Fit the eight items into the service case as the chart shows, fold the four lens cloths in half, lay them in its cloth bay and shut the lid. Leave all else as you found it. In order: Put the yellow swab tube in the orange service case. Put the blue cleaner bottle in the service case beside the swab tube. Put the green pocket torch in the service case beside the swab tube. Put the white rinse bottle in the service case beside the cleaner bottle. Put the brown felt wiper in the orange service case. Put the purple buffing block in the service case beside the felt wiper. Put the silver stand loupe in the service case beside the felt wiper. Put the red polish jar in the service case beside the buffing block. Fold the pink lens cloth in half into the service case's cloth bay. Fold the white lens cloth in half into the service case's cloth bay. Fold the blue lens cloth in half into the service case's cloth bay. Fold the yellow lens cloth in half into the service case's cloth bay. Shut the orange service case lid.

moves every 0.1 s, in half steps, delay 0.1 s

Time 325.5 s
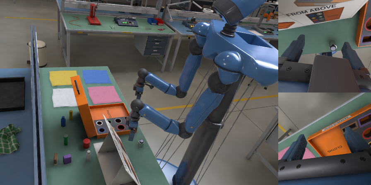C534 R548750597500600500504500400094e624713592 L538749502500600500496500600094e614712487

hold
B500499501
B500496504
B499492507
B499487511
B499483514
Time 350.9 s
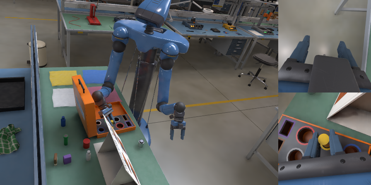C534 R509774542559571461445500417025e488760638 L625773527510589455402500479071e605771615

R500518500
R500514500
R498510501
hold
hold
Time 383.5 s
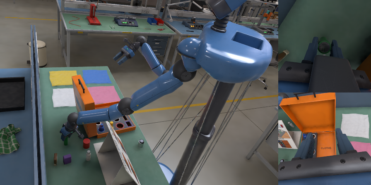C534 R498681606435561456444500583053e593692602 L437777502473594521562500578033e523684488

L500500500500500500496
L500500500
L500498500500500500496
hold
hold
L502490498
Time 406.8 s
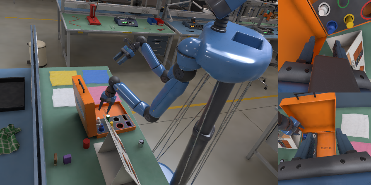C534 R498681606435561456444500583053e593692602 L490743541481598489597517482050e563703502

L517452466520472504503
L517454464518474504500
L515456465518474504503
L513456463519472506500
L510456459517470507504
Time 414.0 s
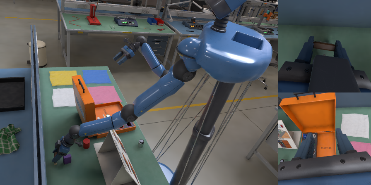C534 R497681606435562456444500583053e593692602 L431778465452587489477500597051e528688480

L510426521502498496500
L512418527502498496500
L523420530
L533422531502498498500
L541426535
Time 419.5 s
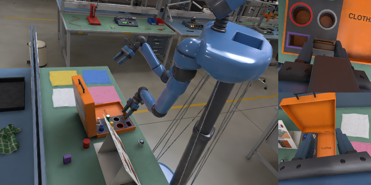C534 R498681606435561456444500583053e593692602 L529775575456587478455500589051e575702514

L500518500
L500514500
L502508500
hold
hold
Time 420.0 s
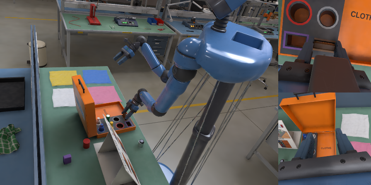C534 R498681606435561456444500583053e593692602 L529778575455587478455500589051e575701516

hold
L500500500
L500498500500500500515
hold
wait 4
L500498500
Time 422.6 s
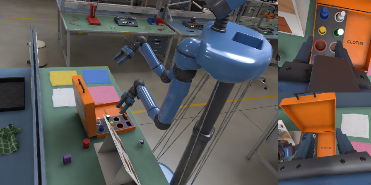C534 R498681606435561456444500583053e593692602 L515743548457588480458500591056e580706492

L464448435
L466450435500500498497
L466452435
L464454435500500498500
L464456433500500498500
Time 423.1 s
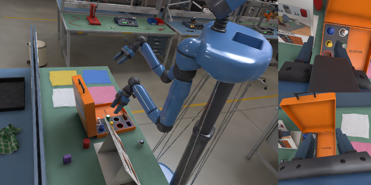C534 R498681606435561456444500583053e593692602 L505729530459589482459500591053e582706488

L464456431500500498495
L460462431500500496500
L456468432500498496500
L454480430501498494500
L452492430503498494497
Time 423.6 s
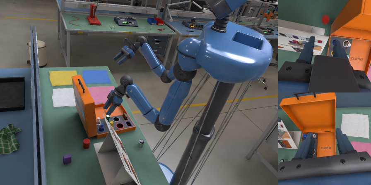C534 R498681606435561456444500583053e593692602 L494719511462591482459500591048e578706489

L448506432503496494500
L444520437503496492500
L445532443503496492500
L445542449503496492500
L448550452503496492500
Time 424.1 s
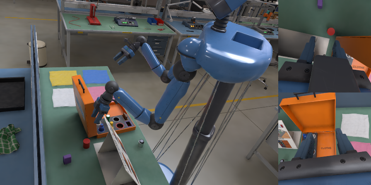C534 R498681606435561456444500583053e593692602 L479724493470594485456500590045e568705490

L450556456505496492500
L452560460505496493500
L452562462503496494500
L455566466503496494500
L457568468503496494500
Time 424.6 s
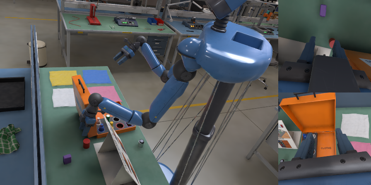C534 R498681606435561456444500583053e593692602 L465740481478597488453500588045e557703487

L459570467503496494500
L459572469503496494500
L461572471503494494500
L463572471503494494500
L465566473504496496500
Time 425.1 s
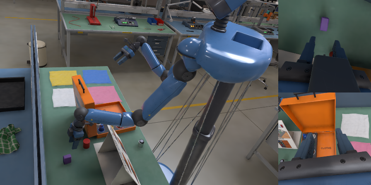C534 R498681606435561456444500583053e593692602 L454760472486599491449500586045e544697484

L470556479504498496500
L481538486502498498500
L489522493
L496510498500500500500
hold
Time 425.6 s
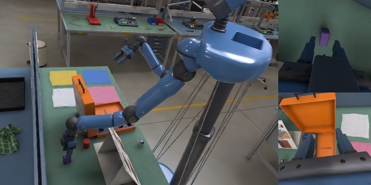C534 R497681606435562456444500583053e593692602 L448772467489599493447500585045e531690481

hold
hold
L500504500
L500508500
L500514500
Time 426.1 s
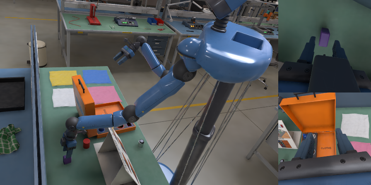C534 R498681606435561456444500583053e593692602 L448772468489599493447500585045e530689481

L502518500
L502524500
L502528500
L502528500
L500524500
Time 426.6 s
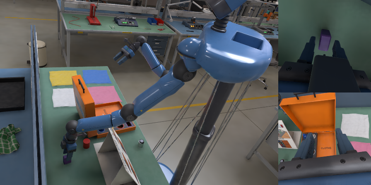C534 R498681606435561456444500583053e593692602 L449779468489599493447500585045e528687480

L500516500
L500508500
hold
L502500500
L502500500500500500495
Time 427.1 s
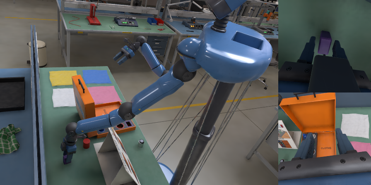C534 R498681606435561456444500583053e593692602 L448782468489599493447500585045e524685480

hold
hold
hold
L500500500500500500495
hold
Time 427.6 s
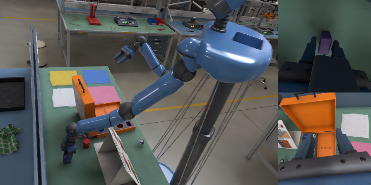C534 R498681606435562456444500583053e593692602 L449782468489599493447500585035e525685480

L502498500500500500495
hold
L500500500500500500495
hold
L500500500500500500495
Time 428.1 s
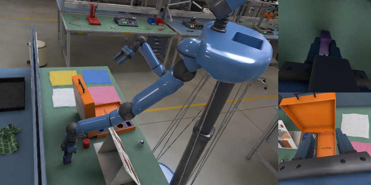C534 R498681606435561456444500583053e593692602 L449782467489599493447500585026e525685480

hold
hold
L500500500500500500505
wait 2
L500490500
L502476502
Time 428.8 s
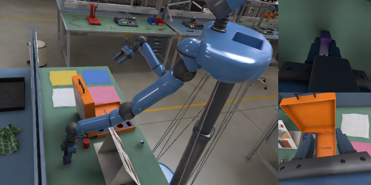C534 R498681606435561456444500583053e593692602 L449782468489599493447500585025e524685480

L509458507500506502500
L515442515500510504500
L522428522499514508500
L527418528499516508500
L529418530499516508500
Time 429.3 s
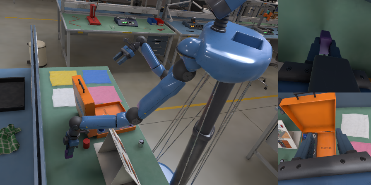C534 R497681606435562456444500583053e593692602 L451769470485599494453499588025e538694482

L527418532499518508500
L529420534499520508500
L531422531499518508500
L535422533499518508500
L535424537499520510500
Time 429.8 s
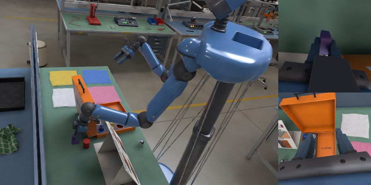C534 R498681606435562456444500583053e593692602 L460747479476597496468496595025e553701485

L540426539499522510500
L542428541499522508500
L542430542499520508500
L542432544499522510500
L546436546497524510500
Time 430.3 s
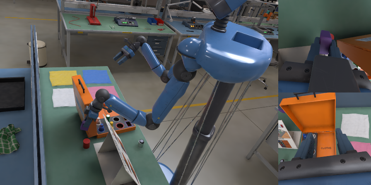C534 R498681606435561456444500583053e593692602 L471727490466594500488496599025e563704487

L548440548497524508500
L553444552499524508500
L555452555499526508500
L557468559497530506500
L560484563496532502500
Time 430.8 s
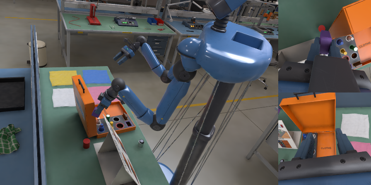C534 R498681606435561456444500583053e593692602 L484711504459591506511498599025e572706489

L560502565496532500500
L560520565496530498500
L558536565496530496500
L554546562495530494500
L551554558495528492500
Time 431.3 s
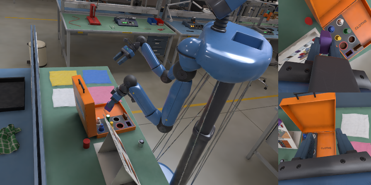C534 R498681606435562456444500583053e593692602 L501713521461591514539503592025e583706487

L551558554495528492500
L549560552495526492500
L547562550495526492500
L546564548493524493500
L546566548493524493500
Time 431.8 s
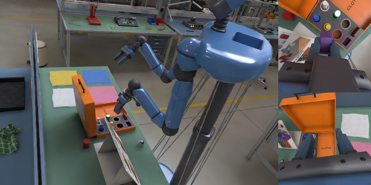C534 R498681606435562456444500583053e593692602 L515729536472594517562504579025e589706482

L546566548495524490500
L544566546495524490500
L544566544493524491500
L546566544493524491500
L546566544493524491500
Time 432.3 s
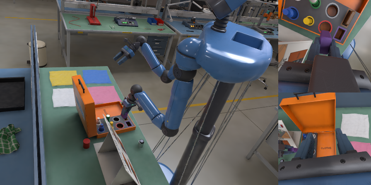C534 R498681606435562456444500583053e593692602 L527748549483597516578503562025e588706480

L544566542493522491500
L537560537495518492500
L529554528495514494500
L515540515498508496500
L504526504
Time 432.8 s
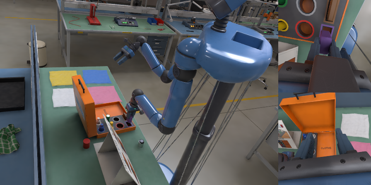C534 R498681606435562456444500583053e593692602 L538766560493599511589501546025e584706485

L500512498
hold
hold
hold
L500502500
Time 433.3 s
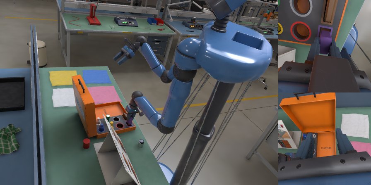C534 R498681606435561456444500583053e593692602 L538769560494599512589500546025e584706485

L500506500
L500512500
L500516500
L500520502
L500520502
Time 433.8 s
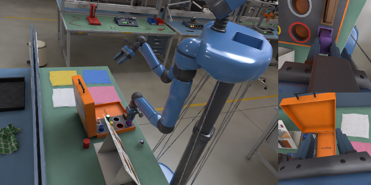C534 R498681606435561456444500583053e593692602 L538772560494599511589500546025e584706486

L500520500
L500520500
L500518500
L500518500
L500514500
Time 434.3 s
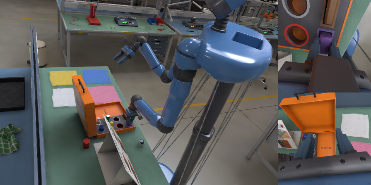C534 R498681606435561456444500583053e593692602 L538778560494599511589500546025e583706486

L500508500
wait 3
L500500500
L500498500500500500517
hold
hold
